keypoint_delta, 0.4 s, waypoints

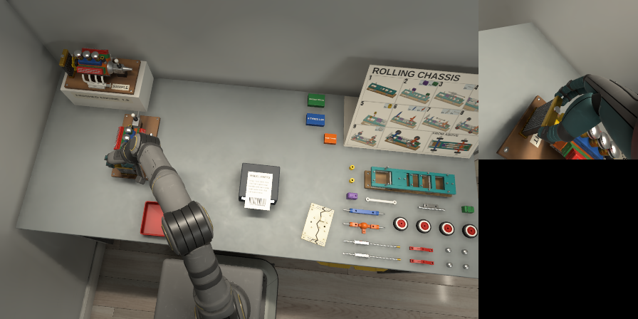R -354 1066 328, -3 100 0, -99 -3 15, 51, tips 13 9 104, 18 74 105, 3 70 105. Base. Camera 1153, 0 95 31, 100 0 0

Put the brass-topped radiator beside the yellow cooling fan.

R500501500506501499497501501t500497500i500502500m500503500 B500500500
